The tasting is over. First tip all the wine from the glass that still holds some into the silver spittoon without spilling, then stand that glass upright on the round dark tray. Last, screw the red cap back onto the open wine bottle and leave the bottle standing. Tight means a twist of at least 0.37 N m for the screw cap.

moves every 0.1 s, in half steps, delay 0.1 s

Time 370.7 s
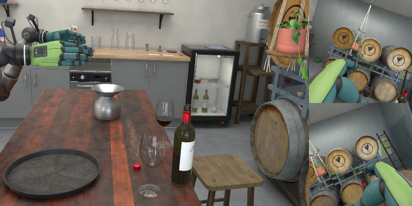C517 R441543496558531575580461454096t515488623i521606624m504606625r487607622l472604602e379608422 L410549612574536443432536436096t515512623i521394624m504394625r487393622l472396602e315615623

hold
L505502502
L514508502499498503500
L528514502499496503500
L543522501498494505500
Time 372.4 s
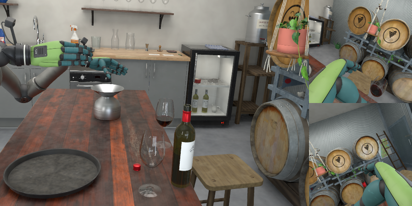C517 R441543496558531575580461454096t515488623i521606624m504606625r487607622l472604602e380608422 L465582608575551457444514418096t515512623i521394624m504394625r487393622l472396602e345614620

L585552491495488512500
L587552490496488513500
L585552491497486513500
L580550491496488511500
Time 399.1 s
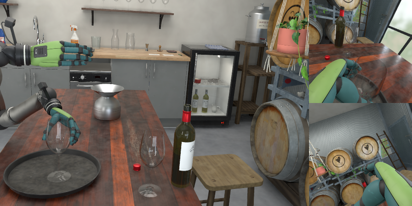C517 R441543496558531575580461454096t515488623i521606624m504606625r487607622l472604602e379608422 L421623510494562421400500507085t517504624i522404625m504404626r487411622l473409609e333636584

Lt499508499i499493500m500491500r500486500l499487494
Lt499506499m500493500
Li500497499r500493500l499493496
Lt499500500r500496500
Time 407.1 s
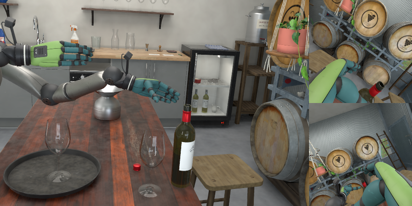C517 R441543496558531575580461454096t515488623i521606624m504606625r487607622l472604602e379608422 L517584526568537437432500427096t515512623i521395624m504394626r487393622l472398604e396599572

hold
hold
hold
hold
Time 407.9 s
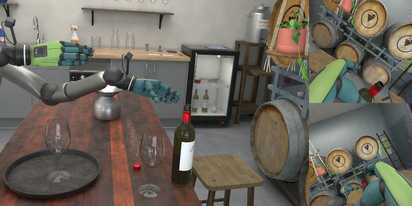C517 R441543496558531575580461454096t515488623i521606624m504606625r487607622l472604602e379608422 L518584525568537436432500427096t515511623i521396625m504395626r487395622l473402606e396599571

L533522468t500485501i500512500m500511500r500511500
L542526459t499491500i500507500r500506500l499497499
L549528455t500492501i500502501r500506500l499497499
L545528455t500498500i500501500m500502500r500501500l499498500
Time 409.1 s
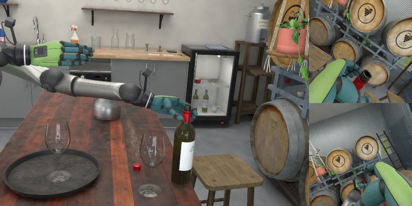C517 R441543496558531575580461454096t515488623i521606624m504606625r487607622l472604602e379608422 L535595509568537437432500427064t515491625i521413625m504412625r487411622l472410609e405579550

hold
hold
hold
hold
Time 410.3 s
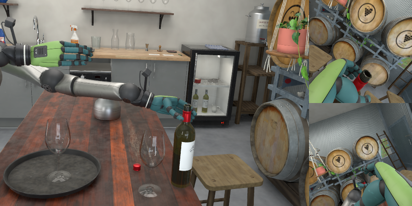C517 R441543496558531575580461454096t515488623i521606624m504606625r487607622l472604602e379608422 L535595509568537437432500427055t515488624i521418626m504419626r488417622l472419609e405579551

Lt500496500i500505500m500505500r500505500l500506500
Lt500496500i500505500m500505500r500505500l500506500
Lt500496500i500505500m500505500r500505500l500506500
Lt500496500i500505500m500505500r500505500l500506500
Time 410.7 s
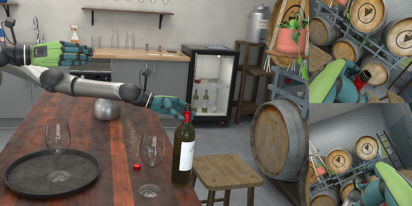C517 R441543496558531575580461454096t515488623i521606624m504606625r487607622l472604602e379608422 L535595509568537437432500427043t515483624i521424626m504425626r488424622l472426609e405579551

Lt500496500i500506500m500505500r500505500l501500500
Lt500496500i500505500m500505500r500506500l500499500
Lt500496500i500506500m500505500r500501500
Lt500495500i500506500m500506500
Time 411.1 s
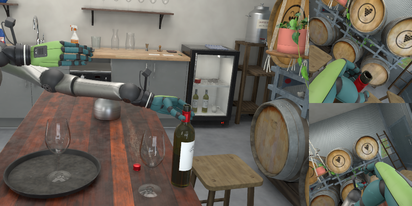C517 R441543496558531575580461454096t515488623i521606624m504606625r487607622l472604602e379608422 L535594509568537437432500427032t515478624i521431626m504431626r488429622l473427609e405579551

Lt500495500i500506500m500501500
Lt500495500i500506500
Lt500495500i500506500
Lt500495500i500501500
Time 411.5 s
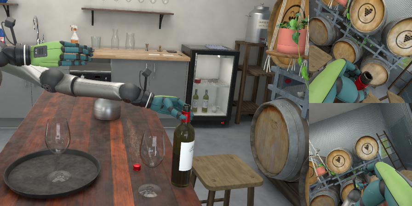C517 R441543496558531575580461454096t515488623i521606624m504606625r487607622l472604602e379608422 L535595509568537437432500427023t515473625i521438626m504432626r488428622l472427609e405579551

Lt500492498i500506498m500504499r500502499l500501500
Lt501483495i500511496m500507498r500503499
Lt502475490i499517493m501510496r500504499l500502500
Lt502475490
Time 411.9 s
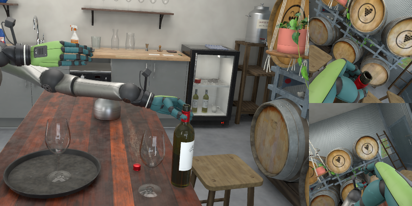C517 R441543496558531575580461454096t515488623i521606624m504606625r487607622l472604602e379608422 L535595509568537437432500427018t516470624i521440625m504434626r488429621l472428609e405579551

Lt503474489i499516493m500509496r500504499l500502500
Li500515494m500509497
hold
L498494501l501503500
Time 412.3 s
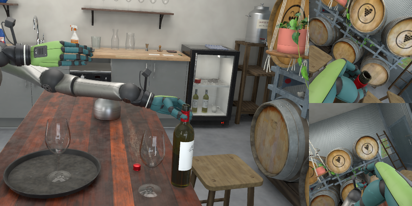C517 R441543496558531575580461454096t515488623i521606624m504606625r487607622l472604602e379608422 L535595509568538437432501427015t516468623i522441625m504435625r487430621l472428609e405579550

L496488502
L496476504e502500521
L494466505i498515495m500510497r501504499l500502500e506496530
L494472505t502485494i499507498r501506499l500504500e505496527
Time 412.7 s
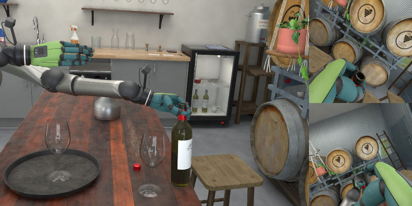C517 R441543496558531575580461454096t515488623i521606624m504606625r487607622l472604602e379608422 L534591510568537437432501427000t516456619i521448622m504442623r487432621l473429609e405579553

L496484504t503486494i499510496r500502500l500502500e502496517
L498490501t503485494i499511496m500502500
Li499512495r500501500l501502500
Lt503485493i499513495m500502500
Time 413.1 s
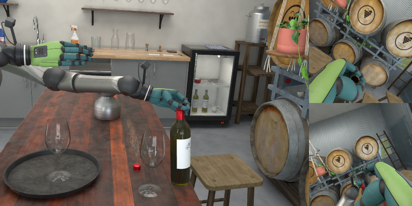C517 R441543496558531575580461454096t515488623i521606624m504606625r487607622l472604602e379608422 L533588511568537437432500427000t514454619i521448624m504445622r488435620l472430609e406578557

Lt504484493m500502500
Li499513495m500502500
Lt504483492m500503499
Lt504482492i497514494
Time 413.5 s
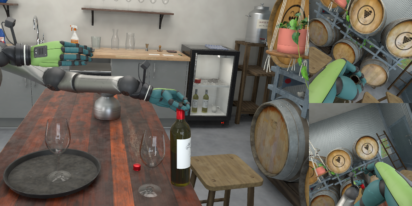C517 R441543496558531575580461454096t515488623i521606624m504606625r487607622l472604602e379608422 L533588511568537437432500427000t514453620i523449624m504446623r488435620l472430610e406578557

Lm500503499r500502500
L498500501i498515494
Li503517493m501504499
Lr500501500l500502500
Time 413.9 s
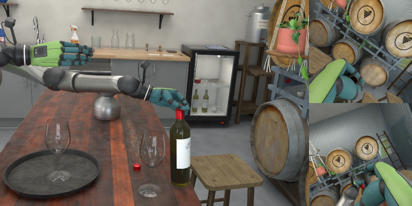C517 R441543496558531575580461454096t515488623i521606624m504606625r487607622l472604602e379608422 L533588511568537437432500427000t511454620i517448625m504446623r488437620l472430610e406578557

Lt507481491i502518492r500501500
Lm500504498r500501500
Li500516493r500501500l499503499
Li497514494r500502500
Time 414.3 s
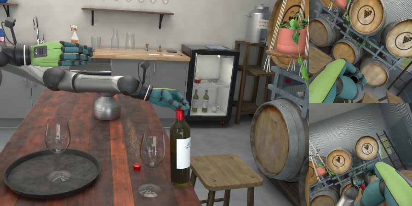C517 R441543496558531575580461454096t515488623i521606624m504606625r487607622l472604602e379608422 L533588511568537437432500427000t514453620i523451624m504447623r488437621l472430610e406579557

Lm500505498l501503500
Lt505482491
Lr500502500
Lm501505498
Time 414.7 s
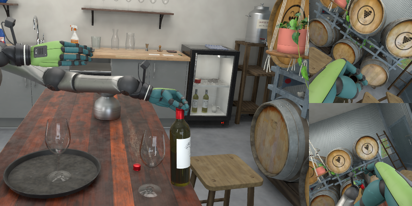C517 R441543496558531575580461454096t515488623i521606624m504606625r487607622l472604602e379608422 L533588511568537437432501427000t514451620i524455623m503447624r488438621l472429610e406579557

Ll501503499
Lr500503499
hold
Ll500502500
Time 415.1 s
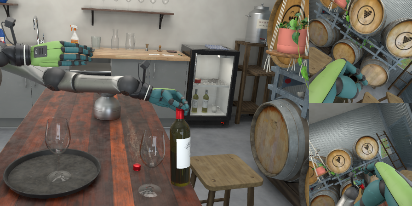C517 R441543496558531575580461454096t515488623i521606624m504606625r487607622l472604602e379608422 L533588511568538437432501427000t514451620i524455623m504447624r488439621l472429609e406579557

hold
hold
hold
hold
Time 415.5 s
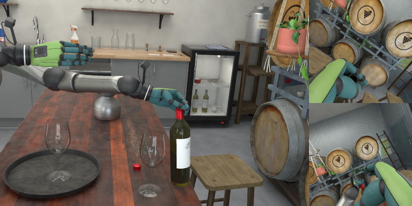C517 R441543496558531575580461454096t515488623i521606624m504606625r487607622l472604602e379608422 L533588511568537437432501427000t514451620i524455623m504447624r488439621l472429609e406579557

hold
hold
hold
hold
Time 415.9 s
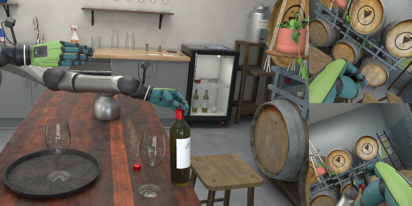C517 R441543496558531575580461454096t515488623i521606624m504606625r487607622l472604602e379608422 L533588511568537437432501427000t514451620i524455623m504447624r488439621l472429609e406579557

hold
hold
hold
hold
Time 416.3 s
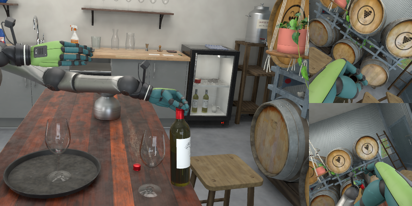C517 R441543496558531575580461454096t515488623i521606624m504606625r487607622l472604602e379608422 L533588511568537437432501427000t514451620i524455623m504447624r488439621l472429609e406579557

hold
hold
hold
hold
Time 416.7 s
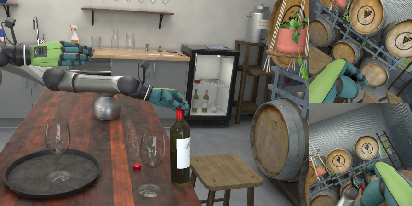C517 R441543496558531575580461454096t515488623i521606624m504606625r487607622l472604602e379608422 L533588511568537437432501427000t514451620i524455623m504447624r488439621l472429609e406579557

hold
hold
hold
hold
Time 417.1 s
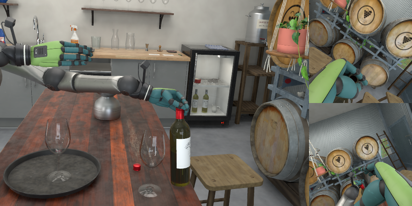C517 R441543496558531575580461454096t515488623i521606624m504606625r487607622l472604602e379608422 L533588511568537437432501427000t514451620i524455623m504447624r488439621l472429609e406579557

hold
hold
hold
hold
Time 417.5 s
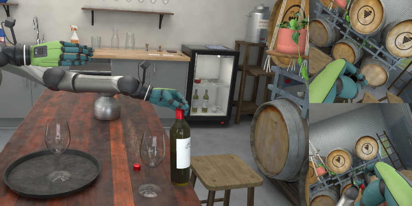C517 R441543496558531575580461454096t515488623i521606624m504606625r487607622l472604602e379608422 L533588511568537437432501427000t514451620i524455623m504447624r488439621l472429609e406579557

hold
hold
hold
hold
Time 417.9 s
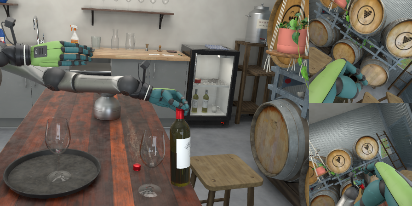C517 R441543496558531575580461454096t515488623i521606624m504606625r487607622l472604602e379608422 L533588511568537437432501427000t514451620i524455623m504447624r488439621l472429609e406579557

hold
hold
hold
hold
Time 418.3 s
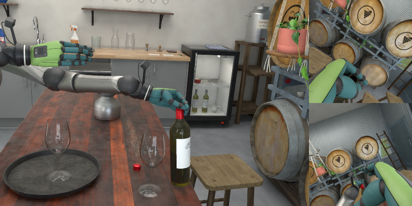C517 R441543496558531575580461454096t515488623i521606624m504606625r487607622l472604602e379608422 L533588511568537437432501427000t514451620i524455623m504447624r488439621l472429609e406579557

hold
hold
hold
hold
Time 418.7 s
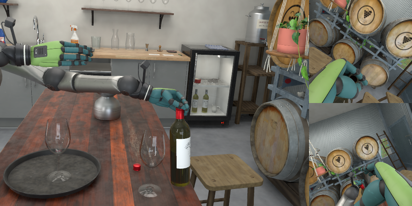C517 R441543496558531575580461454096t515488623i521606624m504606625r487607622l472604602e379608422 L533588511568537437432501427000t514451620i524455623m504447624r488439621l472429609e406579557

hold
hold
hold
hold
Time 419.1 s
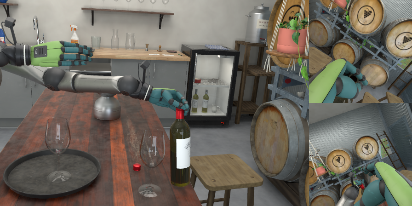C517 R441543496558531575580461454096t515488623i521606624m504606625r487607622l472604602e379608422 L533588511568537437432501427000t514451620i524455623m504447624r488439621l472429609e406579557

Lt504485493i495509496m500504498r500502500l501502500
Lt502499499i497499499m500495500r500495501l501498500
Lt502523505i499480503m500483502r500489501l500493500
Lt503532506i501466503m500478502r500484501l499490500
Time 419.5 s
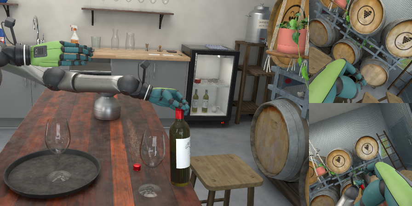C517 R441543496558531575580461454096t515488623i521606624m504606625r487607622l472604602e379608422 L533588511568537437432500427000t512451619i521452624m504443624r488437622l472427609e406579557

Lt503531505i499467501m500484501l500490500
Lt500519500m500487499r500491499
Li499495498m500493499r500493499
hold
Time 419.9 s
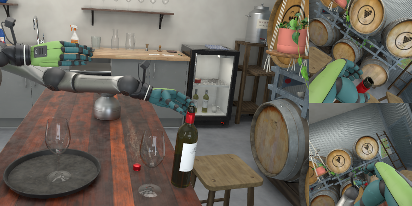C517 R441543496558531575580461454096t515488623i521606624m504606625r487607622l472604602e379608422 L533588511568537437432500427052t515486624i521418625m504420625r488420621l472416609e406579557

Li500501500r500498500
hold
hold
hold
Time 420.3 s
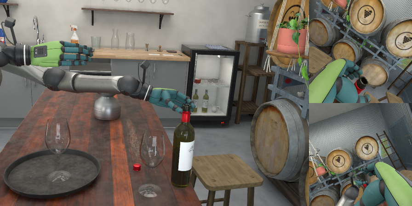C517 R441543496558531575580461454096t515488623i521606624m504606625r487607622l472604602e379608422 L533588511568537437432500427054t515487624i521418625m504419625r488418621l472416609e406579557

hold
L500504500
L503510501
L503516501
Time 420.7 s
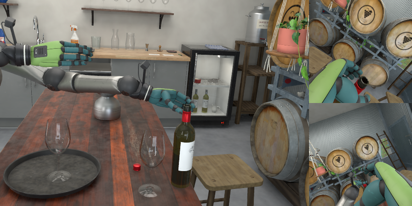C517 R441543496558531575580461454096t515488623i521606624m504606625r487607622l472604602e379608422 L533589511568537437432500427054t515487624i521418625m504419625r488418621l472416609e406579557

L501520502
L501522502
L501520502
L501516502
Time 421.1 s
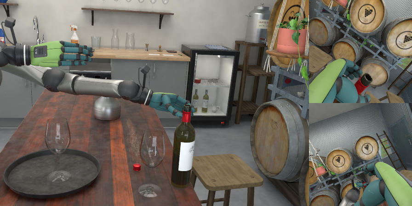C517 R441543496558531575580461454096t515488623i521606624m504606625r487607622l472604602e379608422 L534593511568537437432500427054t515487624i521418625m504419625r488418621l472416609e406579556

L501510502
hold
hold
hold
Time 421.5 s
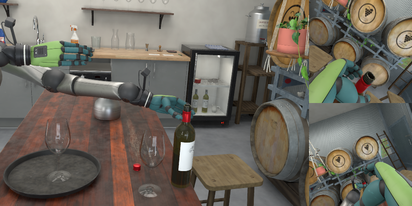C517 R441543496558531575580461454096t515488623i521606624m504606625r487607622l472604602e379608422 L534595511568537437432500427054t515487624i521418625m504419625r488418621l472416609e405580555

hold
hold
hold
hold
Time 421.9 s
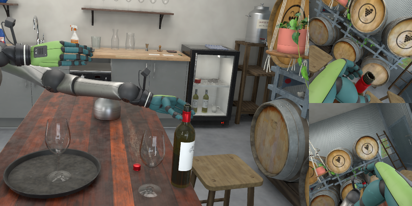C517 R441543496558531575580461454096t515488623i521606624m504606625r487607622l472604602e379608422 L534595511568537437432500427054t515487624i521418625m504419625r488418621l472416609e405580555

hold
hold
hold
hold
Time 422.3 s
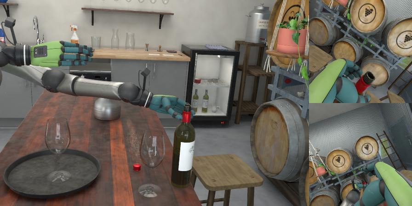C517 R441543496558531575580461454096t515488623i521606624m504606625r487607622l472604602e379608422 L534595511568537437432500427054t515487624i521418625m504419625r488418621l472416609e405580555

Lt500499500
Lt500494500i500505500m500505500r500505500l500505500
hold
Li500505500m500505500r500505500l500505500
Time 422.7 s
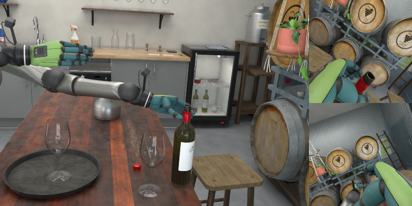C517 R441543496558531575580461454096t515488623i521606624m504606625r487607622l472604602e379608422 L534595511568537437432500427048t515484624i521421625m504422625r488421621l472419609e405580555

Lt500497500i500505500m500504500r500505500l500505500
Lt500497500i500505500m500504500r500505500l500505500
Lt500497500i500505500m500504500r500505500l500505500
Lt500497500i500504500m500504500r500505500l500505500
